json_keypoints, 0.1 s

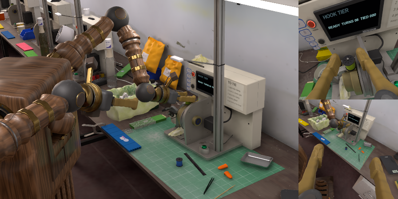R 330 -55 433, 23 88 -41, 95 -29 -9, 100. L 456 505 197, 66 66 -36, 70 -71 0, 36. Camera 636 -1054 881, -19 90 -40, 98 19 -6
{"right": {"points": [301.8, -161.4, 482.5, 272.4, -38.0, 438.8, 386.7, -72.9, 428.0]}, "left": {"points": [376.4, 426.1, 239.7, 475.8, 485.1, 196.9, 436.3, 524.8, 196.7]}}

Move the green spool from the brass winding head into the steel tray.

{"right": {"points": [302.0, -161.0, 482.5, 272.7, -37.6, 438.6, 387.0, -72.6, 427.9]}, "left": {"points": [375.9, 425.7, 236.9, 473.3, 486.8, 194.1, 437.3, 523.0, 194.4]}}
